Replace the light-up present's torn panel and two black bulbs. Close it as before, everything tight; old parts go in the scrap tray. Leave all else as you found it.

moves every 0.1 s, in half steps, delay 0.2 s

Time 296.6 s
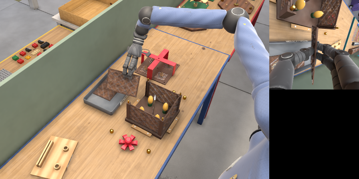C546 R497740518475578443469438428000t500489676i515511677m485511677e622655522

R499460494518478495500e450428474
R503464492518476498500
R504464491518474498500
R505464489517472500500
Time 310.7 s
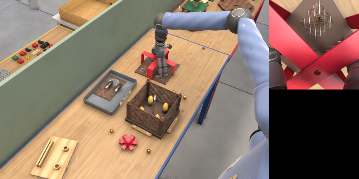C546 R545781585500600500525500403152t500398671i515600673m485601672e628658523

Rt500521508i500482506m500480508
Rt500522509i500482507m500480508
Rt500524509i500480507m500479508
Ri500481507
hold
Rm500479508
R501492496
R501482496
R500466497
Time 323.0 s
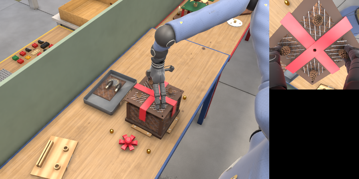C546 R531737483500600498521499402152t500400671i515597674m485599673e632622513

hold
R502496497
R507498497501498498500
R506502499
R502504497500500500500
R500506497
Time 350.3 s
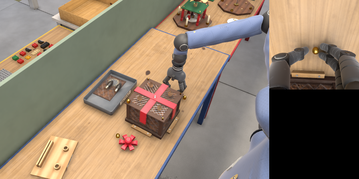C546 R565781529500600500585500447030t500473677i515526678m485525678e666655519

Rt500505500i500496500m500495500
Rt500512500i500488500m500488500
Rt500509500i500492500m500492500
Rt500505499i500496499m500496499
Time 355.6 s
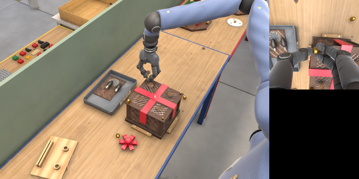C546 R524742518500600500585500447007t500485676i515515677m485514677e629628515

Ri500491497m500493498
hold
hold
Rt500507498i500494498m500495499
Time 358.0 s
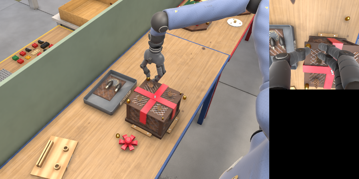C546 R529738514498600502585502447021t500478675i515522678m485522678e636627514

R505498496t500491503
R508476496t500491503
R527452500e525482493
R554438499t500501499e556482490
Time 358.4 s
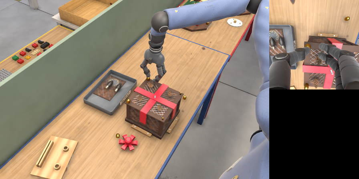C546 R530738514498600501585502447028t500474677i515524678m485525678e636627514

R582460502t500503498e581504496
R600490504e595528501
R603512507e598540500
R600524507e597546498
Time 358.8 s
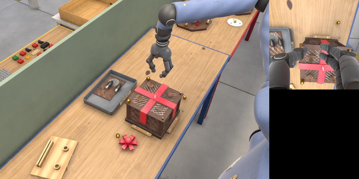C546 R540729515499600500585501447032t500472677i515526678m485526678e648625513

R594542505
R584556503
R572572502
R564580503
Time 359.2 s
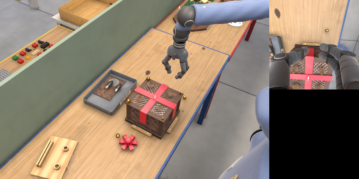C546 R561735517499600500585501447030t500473676i515526678m485526678e669634512

R552590503e544558500
R540592502e534550500
R527592500e518542503
R518588498e509536504
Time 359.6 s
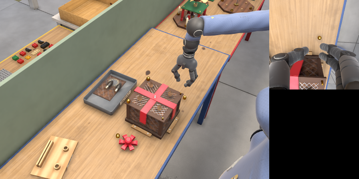C546 R575752518500600500585500447030t500473676i515526678m485526678e681648512

R510570497e505540506
R503546495e504540505
R500520497
R500504497
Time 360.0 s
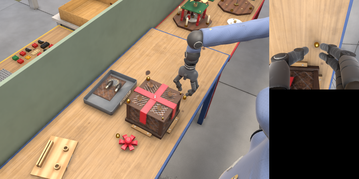C546 R579771519501600500585499447030t500473676i515526678m485526678e682655513

hold
hold
R507510497
R511524498e510526500
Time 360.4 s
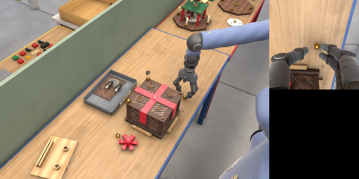C546 R580774519500600500585500447030t500473676i515526678m485526678e683658514

R510532497e509536501
R504530498
R500518497
hold
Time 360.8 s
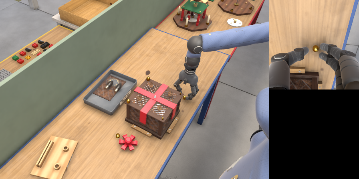C546 R581779519500600500585500447030t500473676i515526678m485526678e683662514

R501496496
hold
hold
hold
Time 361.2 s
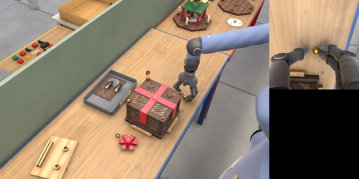C546 R581781519500600500585500447030t500473676i515526678m485526678e683663514

Rt500508500i500492500m500492500
Rt500511500i500489500m500489500
Rt500511500i500489500m500489500
Rt500502499i500498499m500498499
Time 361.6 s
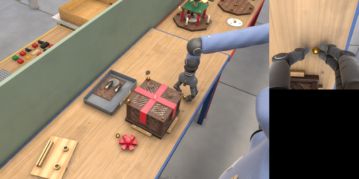C546 R581781519500600500585500447018t500479676i515520678m485520678e683663514

Rt500499500i500498500m500499500
Rt500503499m500497499
Rt500508498i500494499m500494499
Rt500512496i500492497m500491497
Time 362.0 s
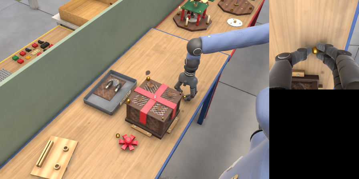C546 R581781519500600500585500447012t500482676i515516678m485517678e683663514

R500492497i500492497m500491497
R500484497t500510496i500492497
R500480497t500508497i500493497m500492497
R501480498t500506498i500495498m500494498
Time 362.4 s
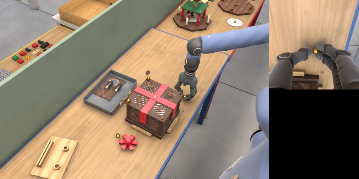C546 R581780519500600500585500447007t500485676i515514678m485515678e684663514

R500484497
hold
hold
hold
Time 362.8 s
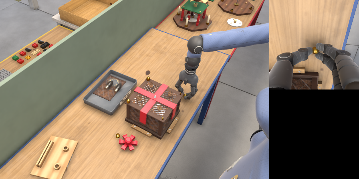C546 R581778518500600500585500447007t500484676i515514677m485515678e684662514

R501476498
R501450498
R500424497
R497410493t500508497e509482494
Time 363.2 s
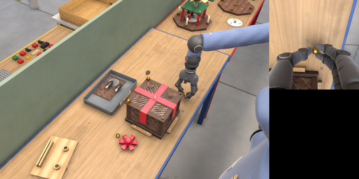C546 R581775519500600500585500447007t500484676i515514677m485515678e685662514

R495412489t500509496i500494498m500493497e506474495
R494426484t500510496i500493498m500492497e499460494
R491432481m500491497e495450494
R487424476t500510496e493442493
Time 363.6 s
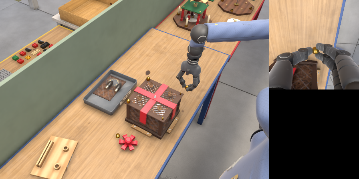C546 R581758517499600500585501447007t500485676i515514677m485515678e687658512

R486420468i500493497e490436490
R481416457e484430488
R475418446e478434489
R468432431e470442494
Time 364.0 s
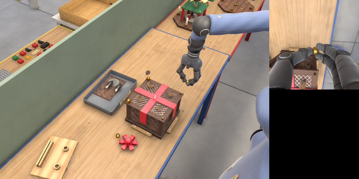C546 R578742512500600501585501447007t500485676i515514678m485514678e685646510

R460458418e460448498
R460490415e453464504
R462520422e451482510
R474538443497498500500e465500512
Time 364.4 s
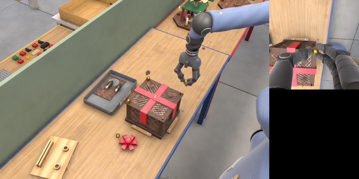C546 R570731495500600501585501447007t500485676i515514677m485514678e675629509

R488540469e485514511
R498528489
R501512496t500509496i500494498m500493497
Rt500507498i500496499m500495498
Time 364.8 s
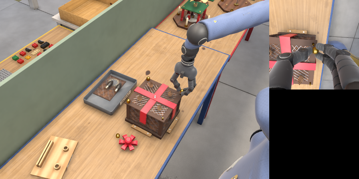C546 R566738488501600500585500447007t500485676i515514677m485514678e669628510

Rt500507497
Rm500494498
R500498500i500495498
R499498504
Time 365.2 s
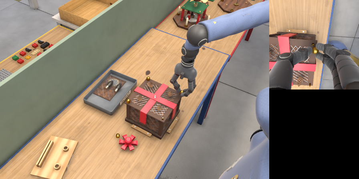C546 R566739488500600500585500447007t500485676i515514678m485515678e669629511

R500498507
R500498507
R500500507
R498500506
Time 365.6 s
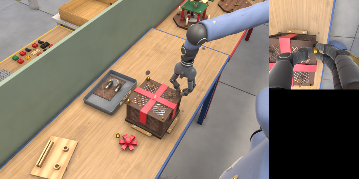C546 R566739490500600500585500447007t500485676i515514678m485515678e669630511

R500502503
R500504500
R500506497
R500506497
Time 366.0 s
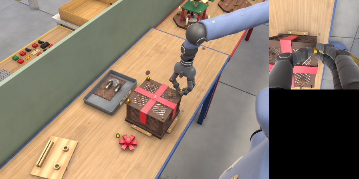C546 R566740491500600500585500447007t500485676i515514678m485515678e669630511

R500506497
R500508497
hold
R502500497
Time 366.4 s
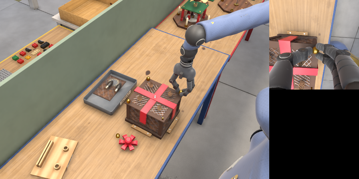C546 R566742491500600500585500447007t500485676i515514678m485515678e669631511

hold
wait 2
Rt500503499i500498499m500497499
R500498497500502500500t500499500i500501500m500501500
Rt500498500i500502500m500502500
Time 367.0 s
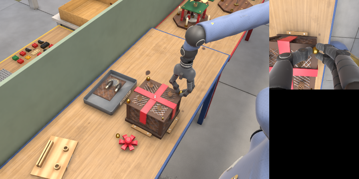C546 R566743491500600500585500447007t500485676i515514678m485515678e669632512

Rt500497500i500503500m500503500
Rt500497500i500504500m500504500
R500492497t500495500i500505500m500505500
R501478496i500504500
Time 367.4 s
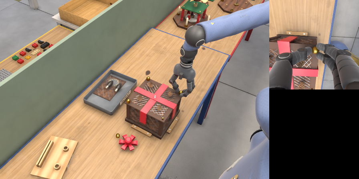C546 R566743491500600500585500447013t500482676i515517678m485517678e669632512

R505464493i500503500e513490492
R516466487
R528478478t500499500
R528494478
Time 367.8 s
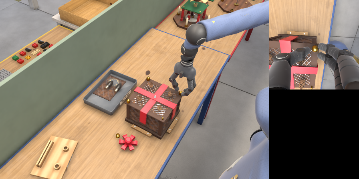C546 R566739491500600500585500447021t500477676i515521678m485521678e670630511

R520504485
R509510491
R503514495
R501516496
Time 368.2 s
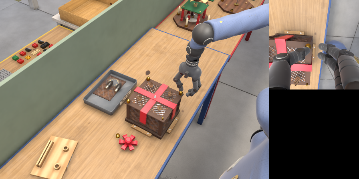C546 R572737488500600500585500447023t500477676i515522678m485522678e675632510

R502520497t500499501
R502520497t500498502
hold
Rt500497503
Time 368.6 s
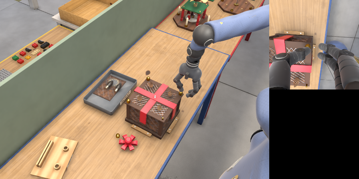C546 R572739488499600501584502447021t500478675i515522678m485522678e676634510

hold
R505514493t500490504i500506500m500506500
R505496493t500483504i500510500m500510500e498492499
R500474493498498496500t500482503e495480494
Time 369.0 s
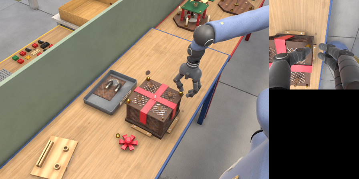C546 R571739488498600501584503447020t500479675i515522678m485522678e676634510

R477448481500494497500t500490500
R454438465500490497500t500501499
R431458449500486497500t500505499
R417486441498484499500e400444500
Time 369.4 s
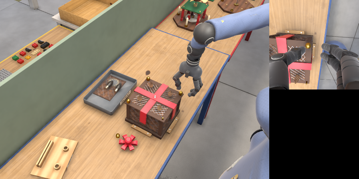C546 R570734486499600500585501448047t500462678i515531678m485531678e674630509

R412500438500482500500e394450498
R412500438499482502500e395462497
R412500438499482502500e396470495
R412498438499482502500e394474491
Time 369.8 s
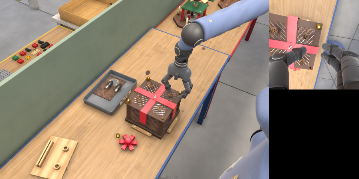C546 R552729473501600501592500460042t500467677i515532678m485532678e646613508

R412500438499482502500e396478488
R412500438498482503500e398482485
R410500437499482502500e397486483
R412500438500482503500e399490477
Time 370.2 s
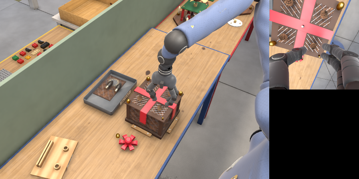C546 R533730460501600501596499472042t500467677i515532678m485532678e621606504

R412506438500482503500e400494476
R417516441499484502500e401504477
R430544450499486502500e409522487
R446574462499488502500e416544497
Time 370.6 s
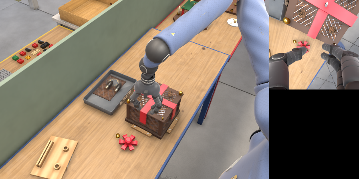C546 R514731447501600501599499485042t500467677i515532678m485532678e597604497

R462590473499492502500e428554505
R470596476499494504500e437558507
R475596480500496503500
R478588482500496503500
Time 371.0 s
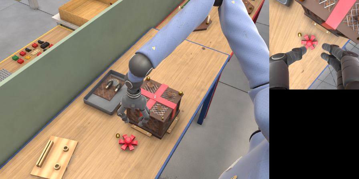C546 R504744440501600500600499493042t500467677i515532678m485532678e583610496

R482568487500496503500
R488544489
R495520494
hold
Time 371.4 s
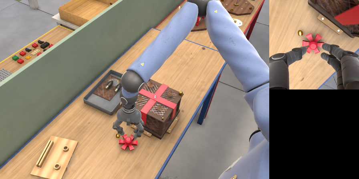C546 R498764437500600500600500496042t500467677i515532678m485532678e569623496

R501498498
hold
R500502497
R500516497
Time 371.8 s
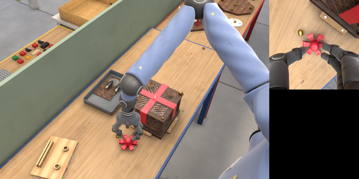C546 R498766436500600500600500496042t500467677i515532678m485532678e569624496

R500530497e487518501
R500538497
R501534496
R501520496
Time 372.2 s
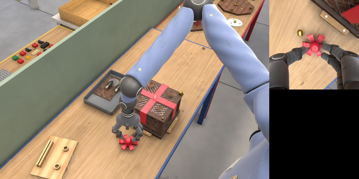C546 R497770437500600500600500496042t500467677i515532678m485532678e567626496

R501504498
hold
hold
Rt500505499i500496500m500496500
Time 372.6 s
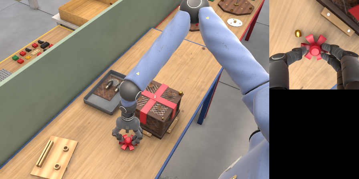C546 R497775436500600500600500496042t500467677i515532678m485532678e566629497

Rt500506499i500495500m500495500
Rt500506500m500495500
Rt500505500i500495500m500495500
Rt500504500i500495500m500495500
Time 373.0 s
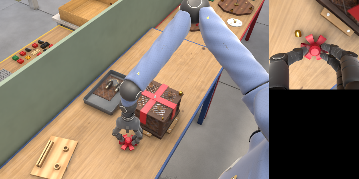C546 R497775436500600500600500496036t500470676i515529678m485529678e566629497

Rt500505500i500495500m500495500
Rt500500501i500495500m500495500
Rt500503499i500498499m500498499
Rt500509497i500495498m500495498
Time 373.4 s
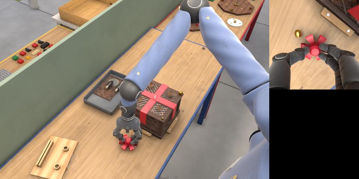C546 R497775436500600500600500496026t500475677i515524678m485524678e566629497

Rt500515494i500491497m500491497
R500494497t500515494m500490496
R500476497i500489497m500488497
R501452498500498500500m500488496
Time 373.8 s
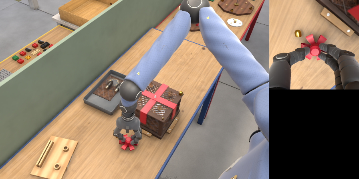C546 R497775436500600500600500496023t500477676i515523678m485523678e566629497

R505426503i500488496
R509410509500498500500e546444498
R515402518500496500500e557438499
R520400524e566440500
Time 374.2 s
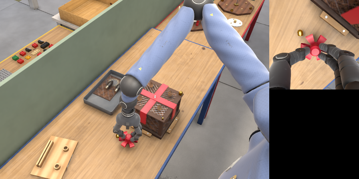C546 R498763437499600500600501497023t500477676i515523678m485523678e573620496

R522400528500496497500
R524400529500494497500
R526406533501494498500
R530412541501492498500e577460503
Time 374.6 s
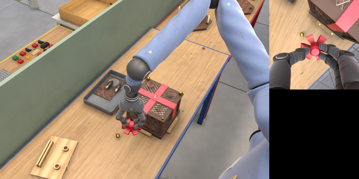C546 R502745442499600500600501499023t500477676i515523678m485523678e584610496

R541426553500490500500e584470506
R550444565500490500500e591482513
R557468575501488498500e588500521
R559486579501486498500e586512524
